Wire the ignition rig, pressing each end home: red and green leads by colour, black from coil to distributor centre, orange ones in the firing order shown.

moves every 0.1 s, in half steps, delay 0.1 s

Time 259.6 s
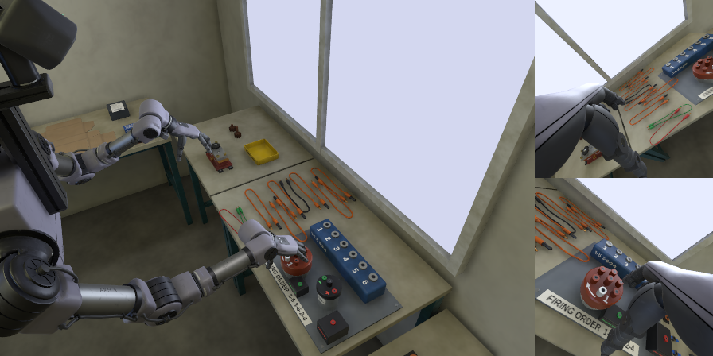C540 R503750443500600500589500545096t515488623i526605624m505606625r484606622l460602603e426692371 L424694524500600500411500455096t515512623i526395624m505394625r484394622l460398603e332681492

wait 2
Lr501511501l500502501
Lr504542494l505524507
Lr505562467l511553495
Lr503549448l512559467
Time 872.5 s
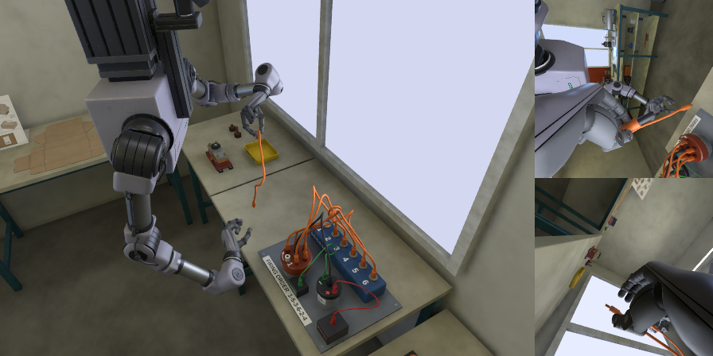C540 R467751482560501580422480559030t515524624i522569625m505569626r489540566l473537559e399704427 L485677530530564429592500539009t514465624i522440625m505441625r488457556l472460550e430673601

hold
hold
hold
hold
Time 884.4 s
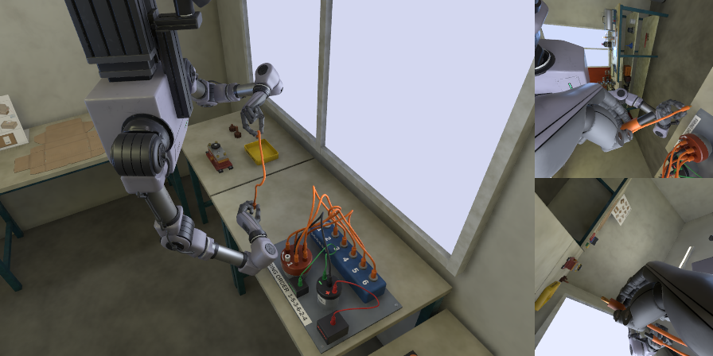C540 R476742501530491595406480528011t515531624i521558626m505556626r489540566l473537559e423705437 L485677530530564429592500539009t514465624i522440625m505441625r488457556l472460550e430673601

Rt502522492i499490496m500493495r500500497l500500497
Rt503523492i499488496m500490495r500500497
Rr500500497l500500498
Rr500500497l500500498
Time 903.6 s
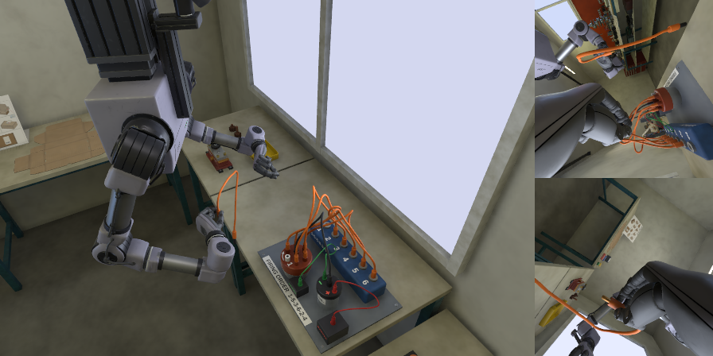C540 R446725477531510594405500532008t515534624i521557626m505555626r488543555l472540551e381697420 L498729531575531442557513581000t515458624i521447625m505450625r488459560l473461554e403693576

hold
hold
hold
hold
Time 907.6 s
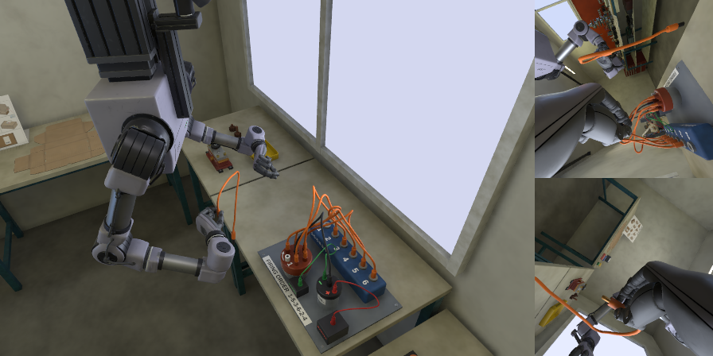C540 R446725477531510594405500532008t515534624i521557626m505555626r488543555l472540551e381697420 L498729531575531442557513581000t515458624i521447625m505450625r488459560l473461554e403693576

hold
hold
hold
hold
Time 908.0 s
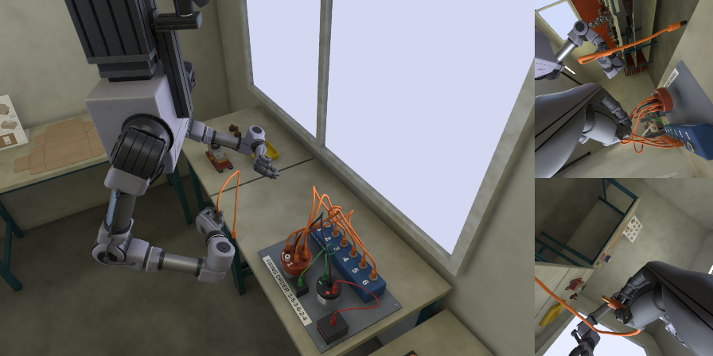C540 R446725477531510594405500532008t515534624i521557626m505555626r488543555l472540551e381697420 L498729531575531442557513581000t515458624i521447625m505450625r488459560l473461554e403693576

hold
hold
hold
hold
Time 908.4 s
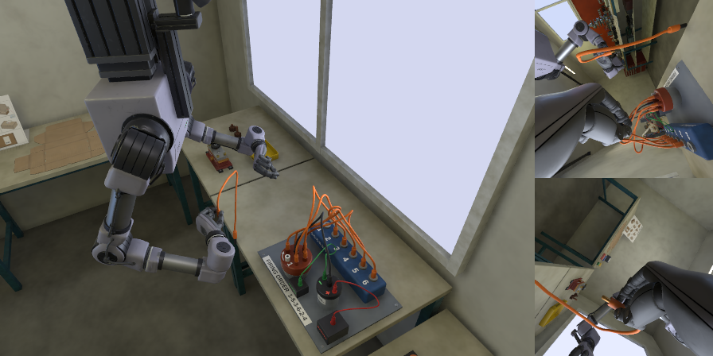C540 R446725477531510594405500532008t515534624i521557626m505555626r488543555l472540551e381697420 L498729531575531442557513581000t515458624i521447625m505450625r488459560l473461554e403693576

hold
hold
hold
hold
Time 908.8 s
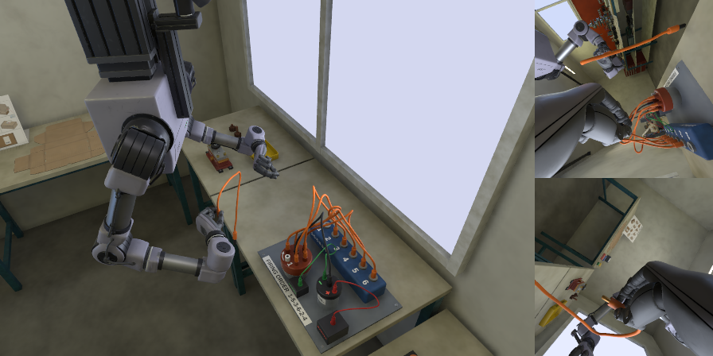C540 R446725477531510594405500532008t515534624i521557626m505555626r488543555l472540551e381697420 L498729531575531442557513581000t515458624i521447625m505450625r488459560l473461554e403693576

hold
hold
hold
hold
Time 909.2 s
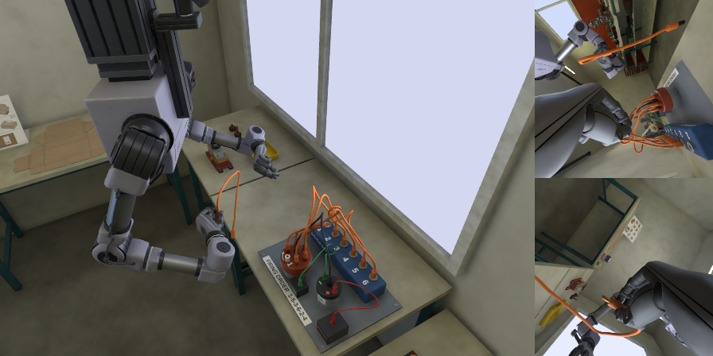C540 R446725477531510594405500532008t515534624i521557626m505555626r488543555l472540551e381697420 L498729531575531442557513581000t515458624i521447625m505450625r488459560l473461554e403693576

hold
hold
hold
hold
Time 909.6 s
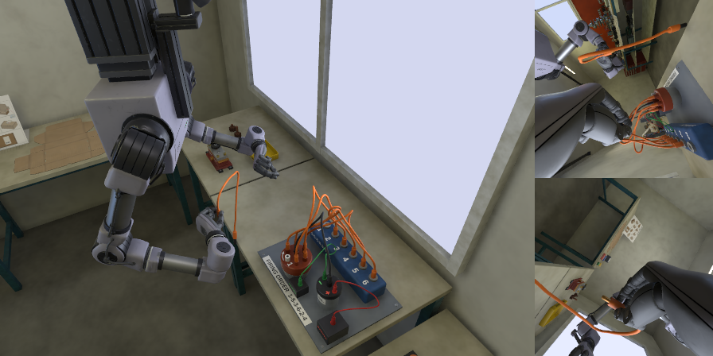C540 R446725477531510594405500532008t515534624i521557626m505555626r488543555l472540551e381697420 L498729531575531442557513581000t515458624i521447625m505450625r488459560l473461554e403693576

hold
hold
hold
hold
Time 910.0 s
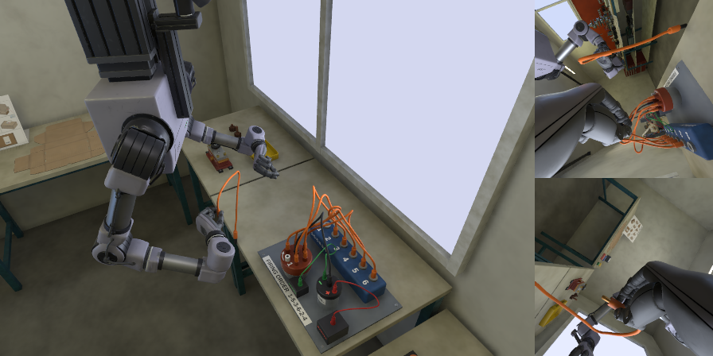C540 R446725477531510594405500532008t515534624i521557626m505555626r488543555l472540551e381697420 L498729531575531442557513581000t515458624i521447625m505450625r488459560l473461554e403693576

hold
hold
hold
hold
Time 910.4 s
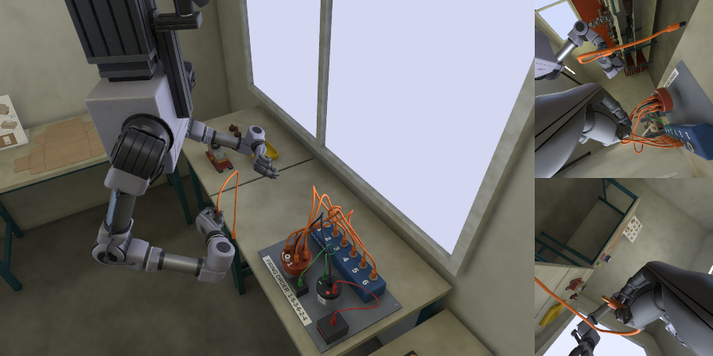C540 R446725477531510594405500532008t515534624i521557626m505555626r488543555l472540551e381697420 L498729531575531442557513581000t515458624i521447625m505450625r488459560l473461554e403693576

hold
hold
hold
hold
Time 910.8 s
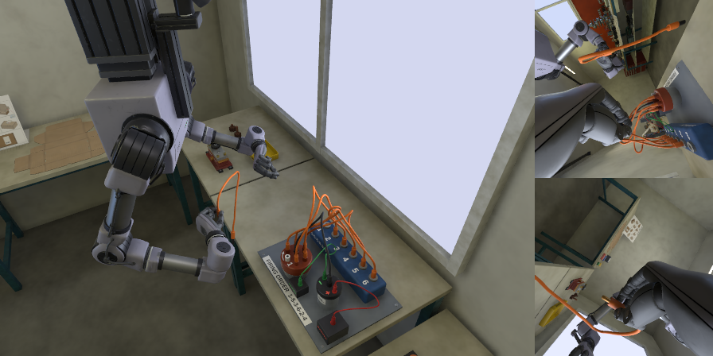C540 R446725477531510594405500532008t515534624i521557626m505555626r488543555l472540551e381697420 L498729531575531442557513581000t515458624i521447625m505450625r488459560l473461554e403693576

hold
hold
hold
hold
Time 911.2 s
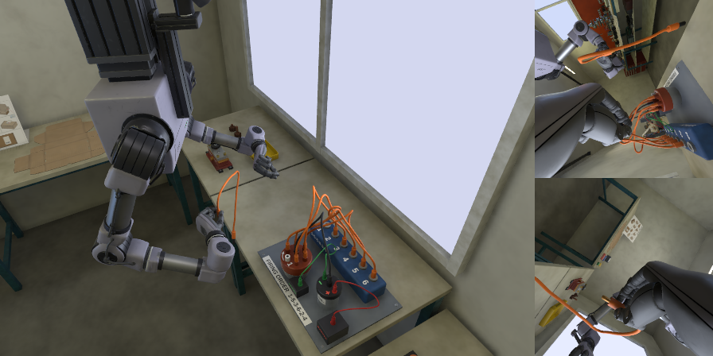C540 R446725477531510594405500532008t515534624i521557626m505555626r488543555l472540551e381697420 L498729531575531442557513581000t515458624i521447625m505450625r488459560l473461554e403693576

hold
hold
hold
hold
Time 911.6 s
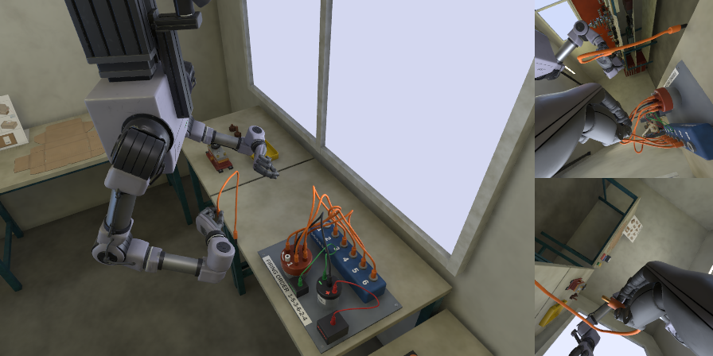C540 R446725477531510594405500532008t515534624i521557626m505555626r488543555l472540551e381697420 L498729531575531442557513581000t515458624i521447625m505450625r488459560l473461554e403693576

hold
hold
hold
hold
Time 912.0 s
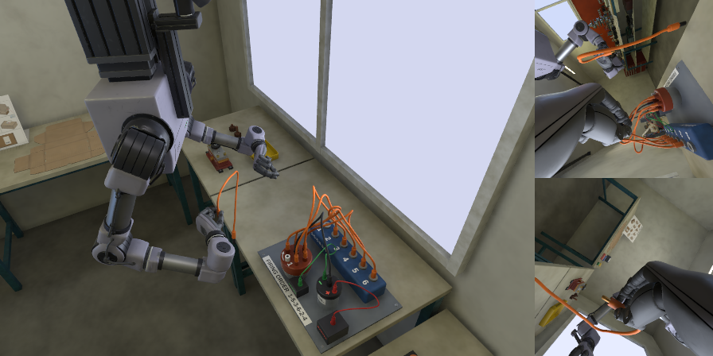C540 R446725477531510594405500532008t515534624i521557626m505555626r488543555l472540551e381697420 L498729531575531442557513581000t515458624i521447625m505450625r488459560l473461554e403693576

hold
hold
hold
hold
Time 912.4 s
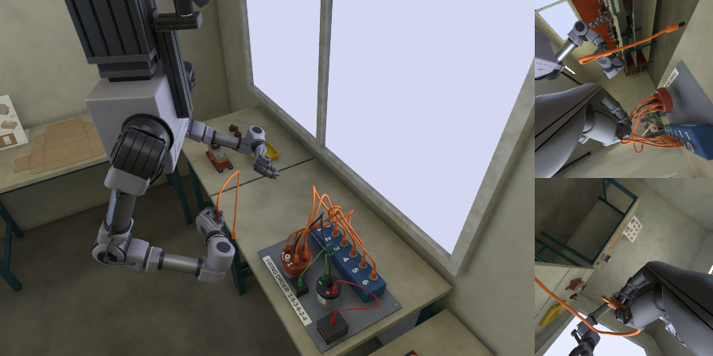C540 R446725477531510594405500532008t515534624i521557626m505555626r488543555l472540551e381697420 L498729531575531442557513581000t515458624i521447625m505450625r488459560l473461554e403693576

hold
hold
hold
hold
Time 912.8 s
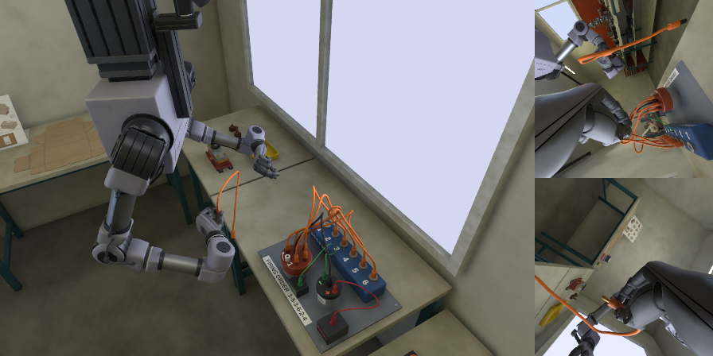C540 R446725477531510594405500532008t515534624i521557626m505555626r488543555l472540551e381697420 L498729531575531442557513581000t515458624i521447625m505450625r488459560l473461554e403693576

hold
hold
hold
hold
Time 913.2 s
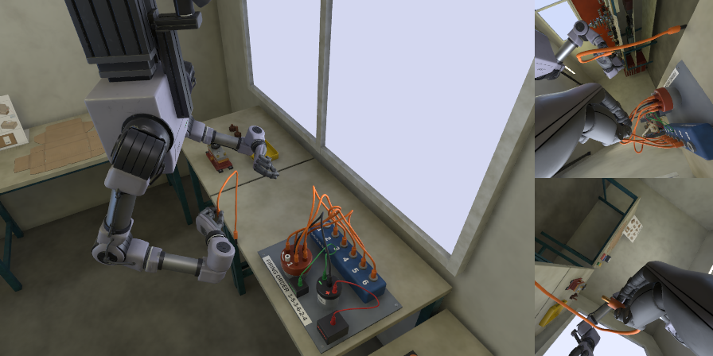C540 R446725477531510594405500532008t515534624i521557626m505555626r488543555l472540551e381697420 L498729531575531442557513581000t515458624i521447625m505450625r488459560l473461554e403693576

hold
hold
hold
hold
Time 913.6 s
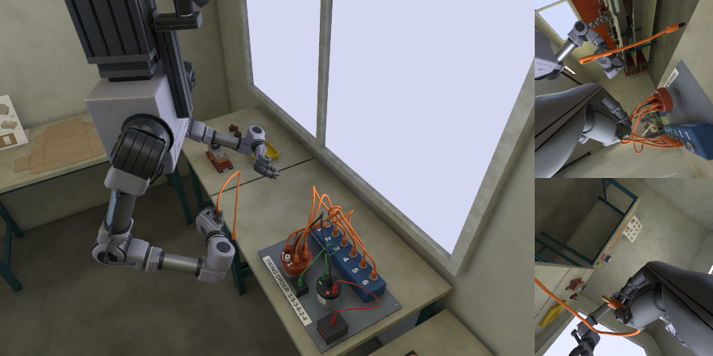C540 R446725477531510594405500532008t515534624i521557626m505555626r488543555l472540551e381697420 L498729531575531442557513581000t515458624i521447625m505450625r488459560l473461554e403693576

hold
hold
hold
hold
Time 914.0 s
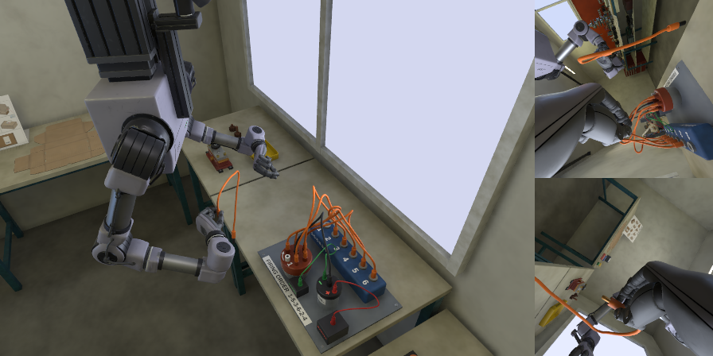C540 R446725477531510594405500532008t515534624i521557626m505555626r488543555l472540551e381697420 L498729531575531442557513581000t515458624i521447625m505450625r488459560l473461554e403693576

hold
hold
hold
hold
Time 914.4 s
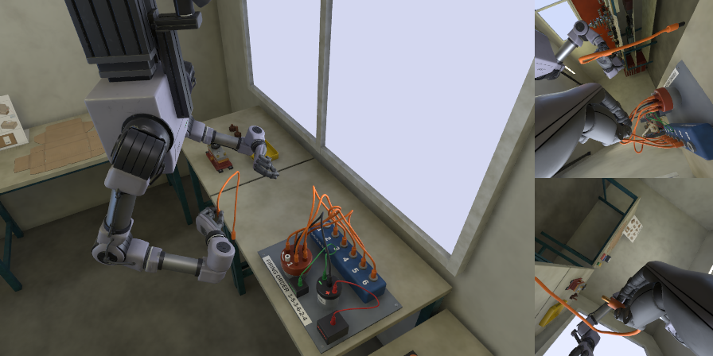C540 R446725477531510594405500532008t515534624i521557626m505555626r488543555l472540551e381697420 L498729531575531442557513581000t515458624i521447625m505450625r488459560l473461554e403693576

hold
hold
hold
hold
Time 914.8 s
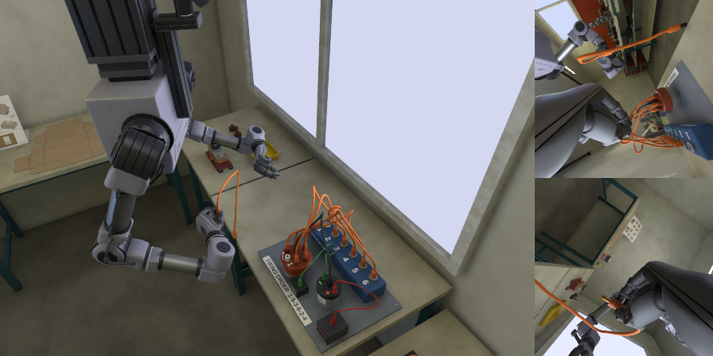C540 R446725477531510594405500532008t515534624i521557626m505555626r488543555l472540551e381697420 L498729531575531442557513581000t515458624i521447625m505450625r488459560l473461554e403693576

hold
hold
hold
hold
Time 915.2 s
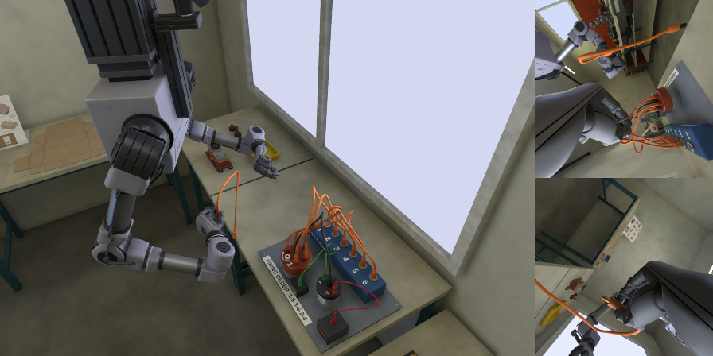C540 R446725477531510594405500532008t515534624i521557626m505555626r488543555l472540551e381697420 L498729531575531442557513581000t515458624i521447625m505450625r488459560l473461554e403693576

hold
hold
hold
hold
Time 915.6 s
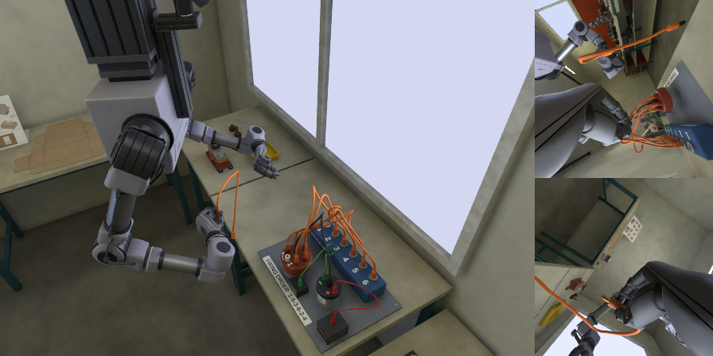C540 R446725477531510594405500532008t515534624i521557626m505555626r488543555l472540551e381697420 L498729531575531442557513581000t515458624i521447625m505450625r488459560l473461554e403693576

hold
hold
hold
hold
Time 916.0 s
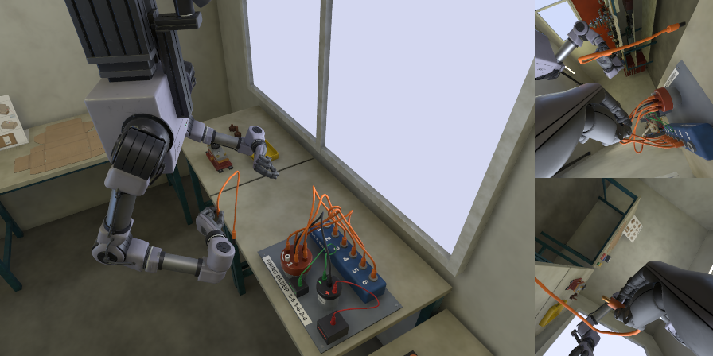C540 R446725477531510594405500532008t515534624i521557626m505555626r488543555l472540551e381697420 L498729531575531442557513581000t515458624i521447625m505450625r488459560l473461554e403693576

hold
hold
hold
hold
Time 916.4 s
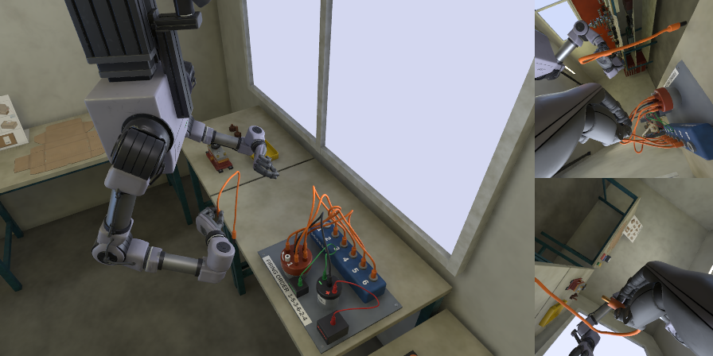C540 R446725477531510594405500532008t515534624i521557626m505555626r488543555l472540551e381697420 L498729531575531442557513581000t515458624i521447625m505450625r488459560l473461554e403693576

hold
hold
hold
hold
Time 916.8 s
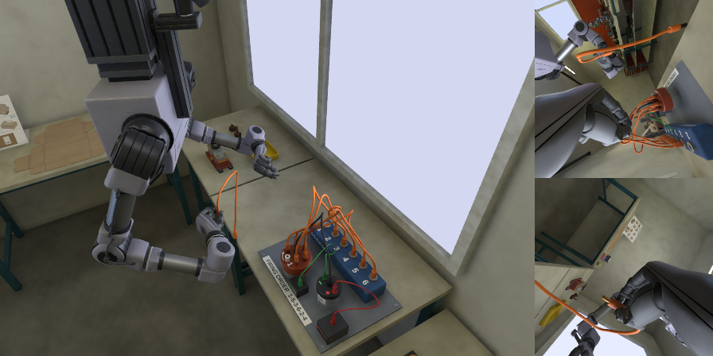C540 R446725477531510594405500532008t515534624i521557626m505555626r488543555l472540551e381697420 L498729531575531442557513581000t515458624i521447625m505450625r488459560l473461554e403693576

hold
hold
hold
hold
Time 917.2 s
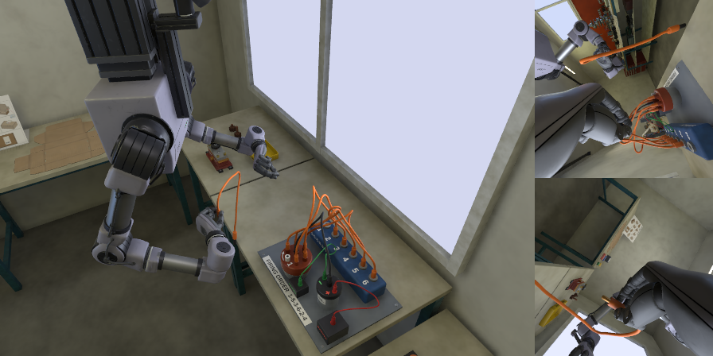C540 R446725477531510594405500532008t515534624i521557626m505555626r488543555l472540551e381697420 L498729531575531442557513581000t515458624i521447625m505450625r488459560l473461554e403693576

hold
hold
hold
hold
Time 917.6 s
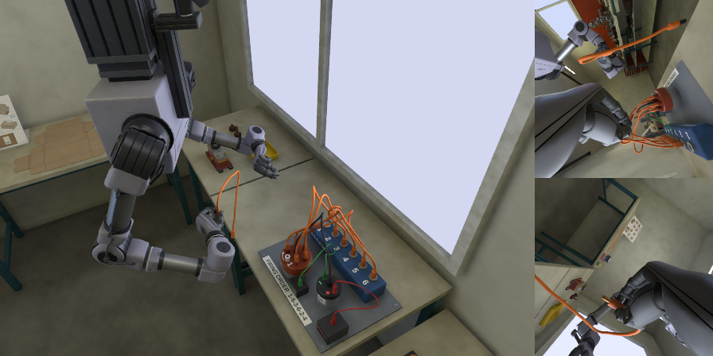C540 R446725477531510594405500532008t515534624i521557626m505555626r488543555l472540551e381697420 L498729531575531442557513581000t515458624i521447625m505450625r488459560l473461554e403693576

hold
hold
hold
hold
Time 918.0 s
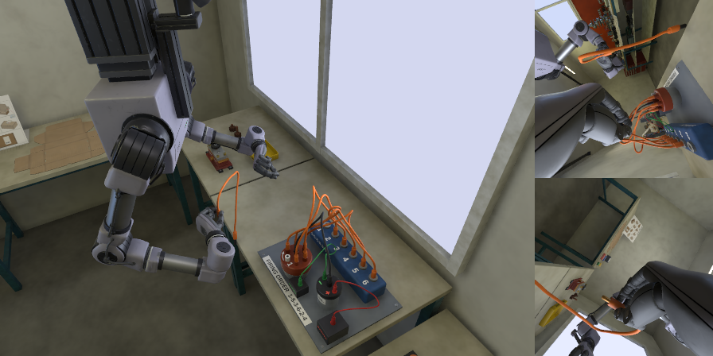C540 R446725477531510594405500532008t515534624i521557626m505555626r488543555l472540551e381697420 L498729531575531442557513581000t515458624i521447625m505450625r488459560l473461554e403693576

hold
hold
hold
hold
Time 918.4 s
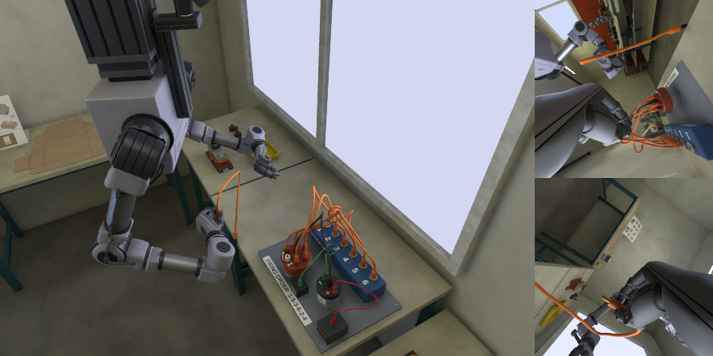C540 R446725477531510594405500532008t515534624i521557626m505555626r488543555l472540551e381697420 L498729531575531442557513581000t515458624i521447625m505450625r488459560l473461554e403693576

hold
hold
hold
hold
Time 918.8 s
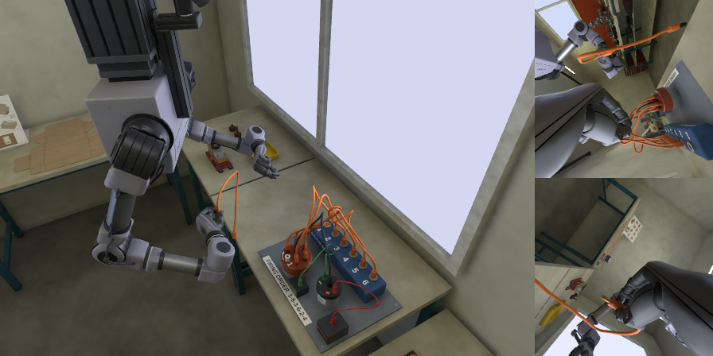C540 R446725477531510594405500532008t515534624i521557626m505555626r488543555l472540551e381697420 L498729531575531442557513581000t515458624i521447625m505450625r488459560l473461554e403693576

hold
hold
hold
hold
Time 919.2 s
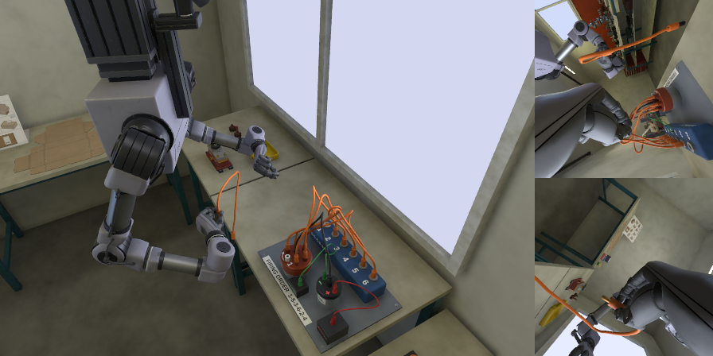C540 R446725477531510594405500532008t515534624i521557626m505555626r488543555l472540551e381697420 L498729531575531442557513581000t515458624i521447625m505450625r488459560l473461554e403693576

hold
hold
hold
hold
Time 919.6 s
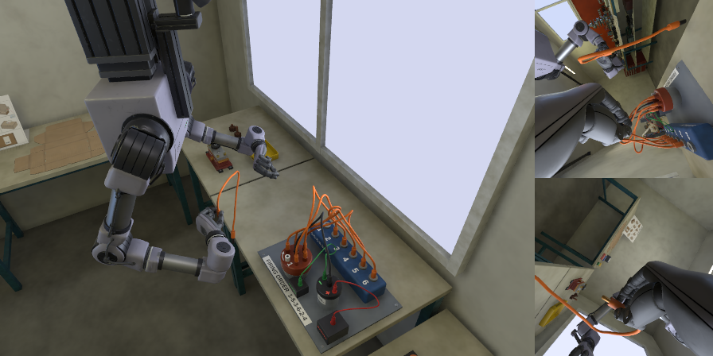C540 R446725477531510594405500532008t515534624i521557626m505555626r488543555l472540551e381697420 L498729531575531442557513581000t515458624i521447625m505450625r488459560l473461554e403693576

hold
hold
hold
hold
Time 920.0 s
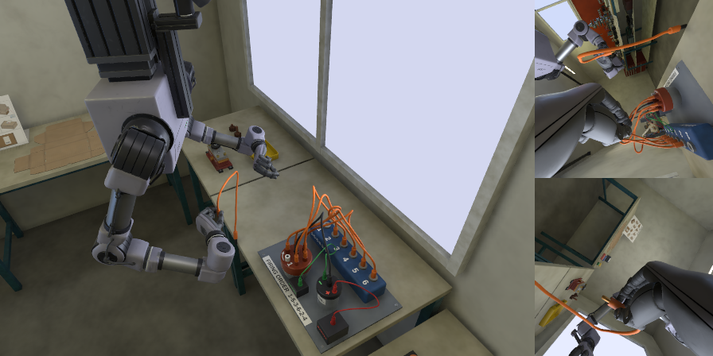C540 R446725477531510594405500532008t515534624i521557626m505555626r488543555l472540551e381697420 L498729531575531442557513581000t515458624i521447625m505450625r488459560l473461554e403693576

hold
hold
hold
hold
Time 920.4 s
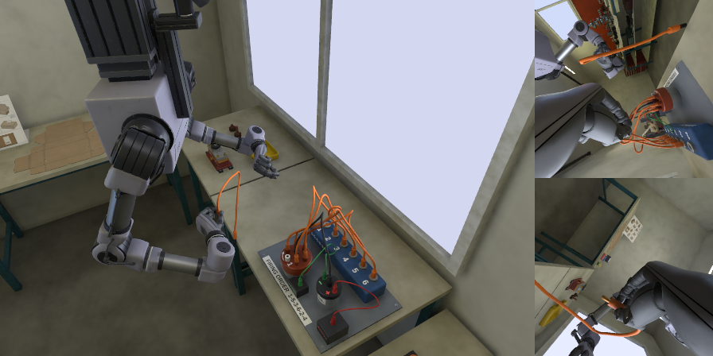C540 R446725477531510594405500532008t515534624i521557626m505555626r488543555l472540551e381697420 L498729531575531442557513581000t515458624i521447625m505450625r488459560l473461554e403693576

hold
hold
hold
hold
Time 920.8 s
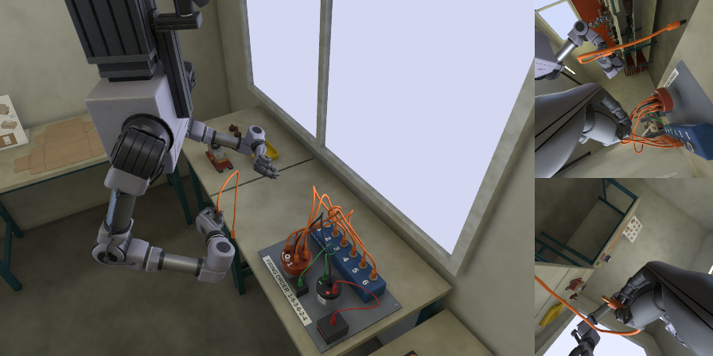C540 R446725477531510594405500532008t515534624i521557626m505555626r488543555l472540551e381697420 L498729531575531442557513581000t515458624i521447625m505450625r488459560l473461554e403693576

hold
hold
hold
hold
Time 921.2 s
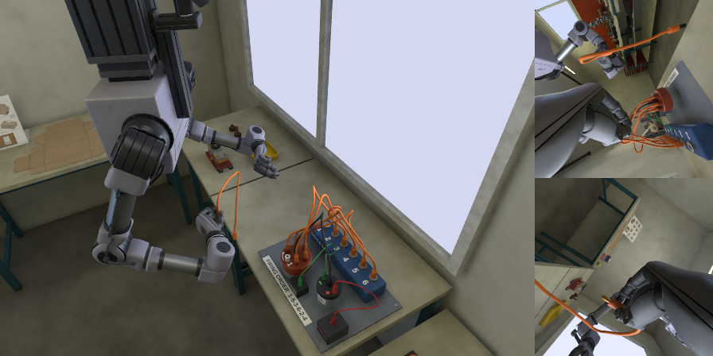C540 R446725477531510594405500532008t515534624i521557626m505555626r488543555l472540551e381697420 L498729531575531442557513581000t515458624i521447625m505450625r488459560l473461554e403693576

hold
hold
hold
hold
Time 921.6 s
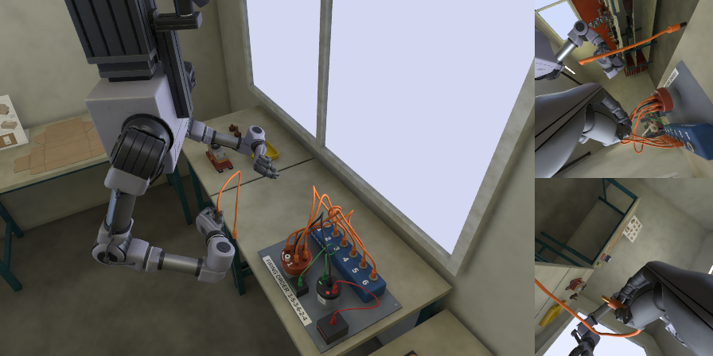C540 R446725477531510594405500532008t515534624i521557626m505555626r488543555l472540551e381697420 L498729531575531442557513581000t515458624i521447625m505450625r488459560l473461554e403693576

hold
hold
hold
hold
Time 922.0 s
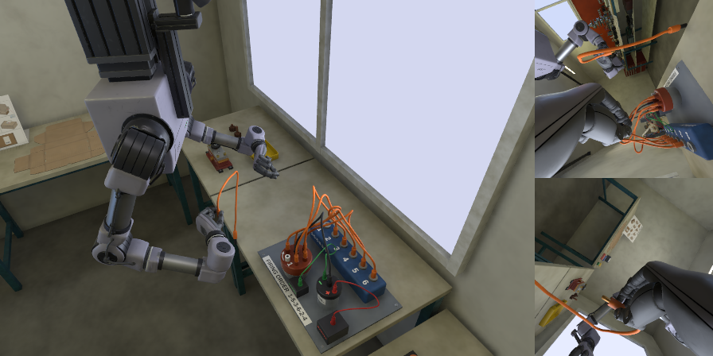C540 R446725477531510594405500532008t515534624i521557626m505555626r488543555l472540551e381697420 L498729531575531442557513581000t515458624i521447625m505450625r488459560l473461554e403693576

hold
hold
hold
hold
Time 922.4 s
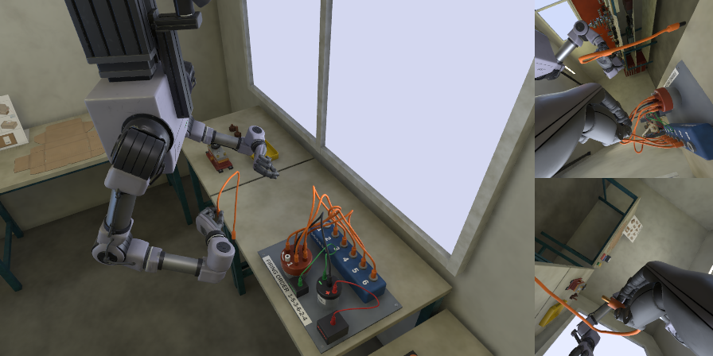C540 R446725477531510594405500532008t515534624i521557626m505555626r488543555l472540551e381697420 L498729531575531442557513581000t515458624i521447625m505450625r488459560l473461554e403693576

hold
hold
hold
hold
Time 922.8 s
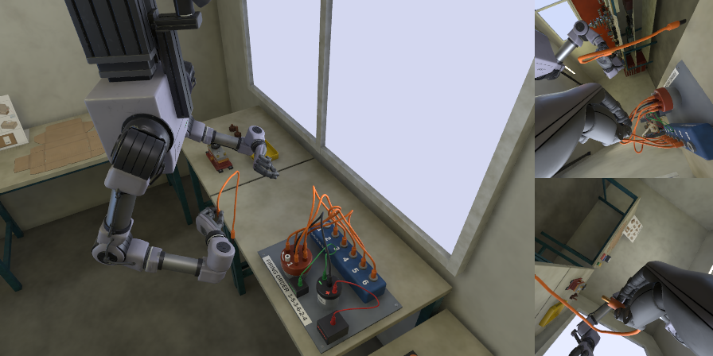C540 R446725477531510594405500532008t515534624i521557626m505555626r488543555l472540551e381697420 L498729531575531442557513581000t515458624i521447625m505450625r488459560l473461554e403693576

hold
hold
hold
hold
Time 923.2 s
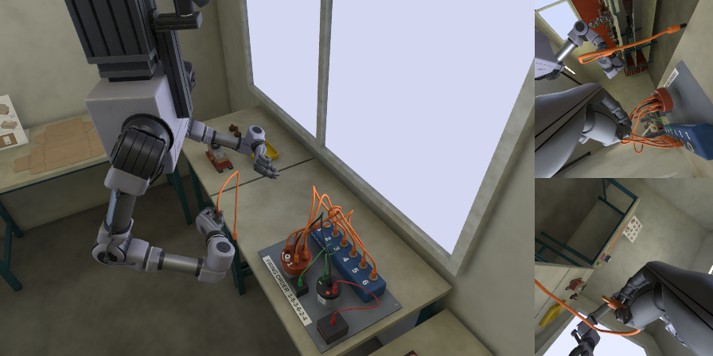C540 R446725477531510594405500532008t515534624i521557626m505555626r488543555l472540551e381697420 L498729531575531442557513581000t515458624i521447625m505450625r488459560l473461554e403693576

hold
hold
hold
hold
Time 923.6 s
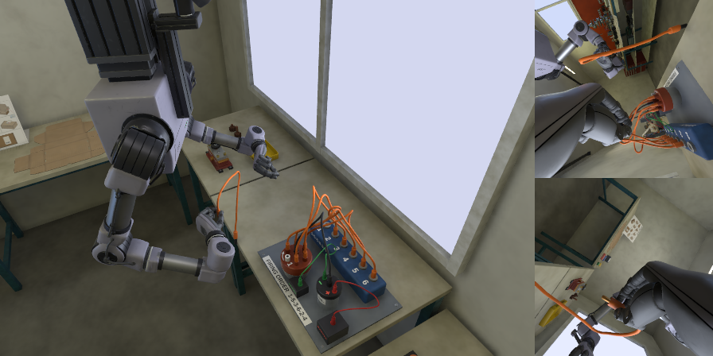C540 R446725477531510594405500532008t515534624i521557626m505555626r488543555l472540551e381697420 L498729531575531442557513581000t515458624i521447625m505450625r488459560l473461554e403693576

hold
hold
hold
hold
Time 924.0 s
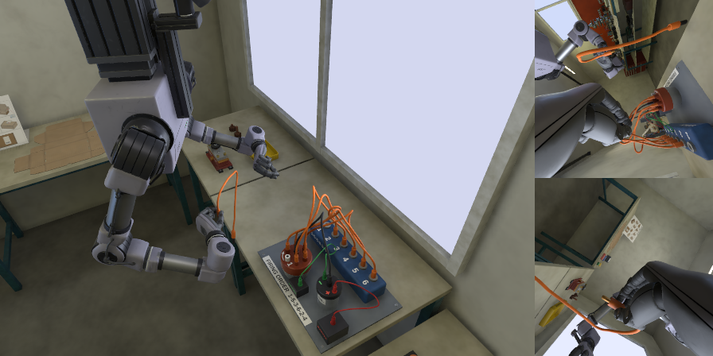C540 R446725477531510594405500532008t515534624i521557626m505555626r488543555l472540551e381697420 L498729531575531442557513581000t515458624i521447625m505450625r488459560l473461554e403693576

hold
hold
hold
hold
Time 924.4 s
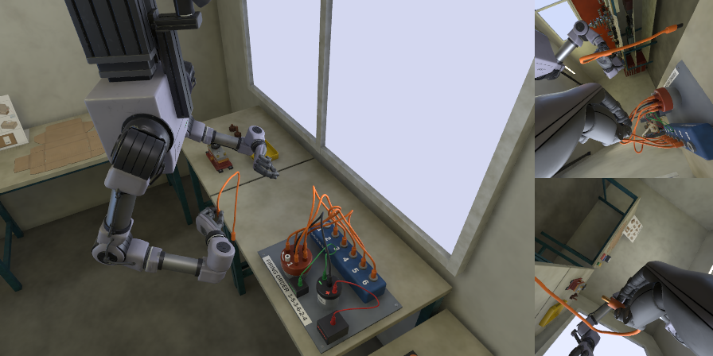C540 R446725477531510594405500532008t515534624i521557626m505555626r488543555l472540551e381697420 L498729531575531442557513581000t515458624i521447625m505450625r488459560l473461554e403693576

hold
hold
hold
hold
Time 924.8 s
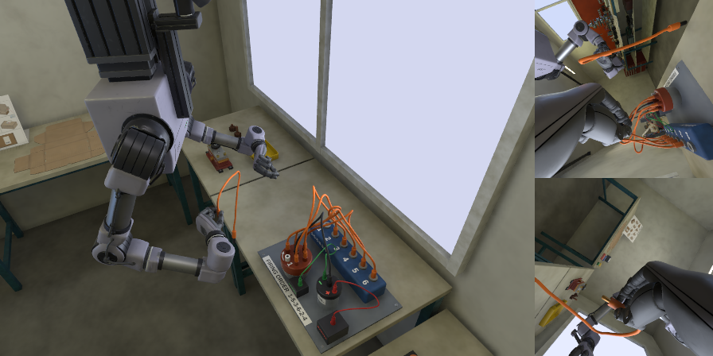C540 R446725477531510594405500532008t515534624i521557626m505555626r488543555l472540551e381697420 L498729531575531442557513581000t515458624i521447625m505450625r488459560l473461554e403693576

hold
hold
hold
hold
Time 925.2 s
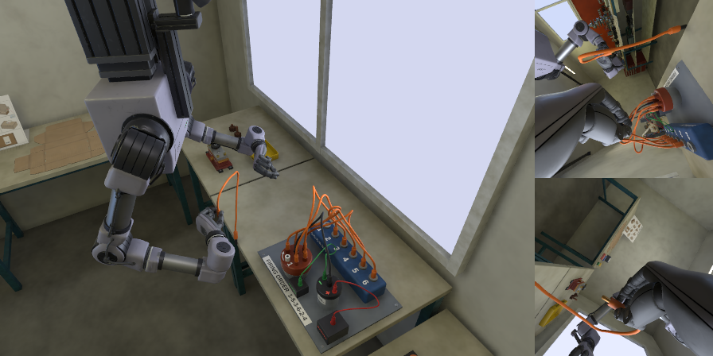C540 R446725477531510594405500532008t515534624i521557626m505555626r488543555l472540551e381697420 L498729531575531442557513581000t515458624i521447625m505450625r488459560l473461554e403693576

hold
hold
hold
hold
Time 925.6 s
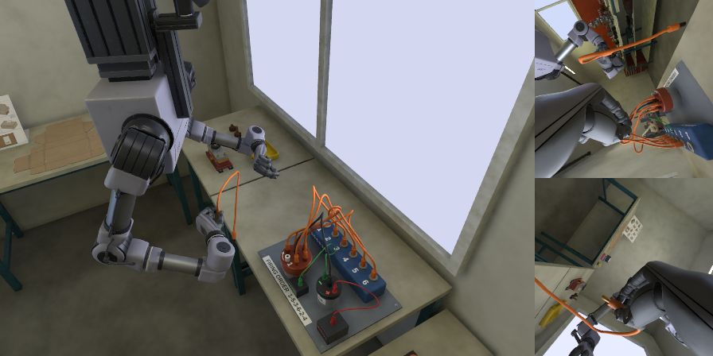C540 R446725477531510594405500532008t515534624i521557626m505555626r488543555l472540551e381697420 L498729531575531442557513581000t515458624i521447625m505450625r488459560l473461554e403693576

hold
hold
hold
hold
